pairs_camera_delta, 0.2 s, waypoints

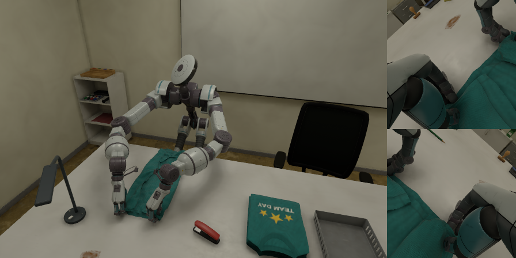R -396 446 1306, -2 85 53, 3 53 -84, 13, tips 22 44 152, 30 76 154, 6 80 154. L -203 466 1270, 2 85 53, 53 -46 71, 13, tips 22 -43 151, 30 -74 153, 6 -79 153. Base. Camera 1051, 1 -87 -49

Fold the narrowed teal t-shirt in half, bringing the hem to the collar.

R: position x=+0 y=+0 z=+1 rotation rx=-0.1 ry=+0.0 rz=+0.0 grip=+6 thumb thumb_x=+0 thumb_y=-6 thumb_z=+2 index index_x=+0 index_y=+1 index_z=+1 middle middle_x=+0 middle_y=+0 middle_z=+1 | L: position x=+0 y=+0 z=+1 grip=-11 thumb thumb_x=+1 thumb_y=-9 thumb_z=-2 index index_x=+0 index_y=+6 index_z=-1 middle middle_x=+0 middle_y=+4 middle_z=+0 | base forward=+0 left=+0 turn_left=+0.0
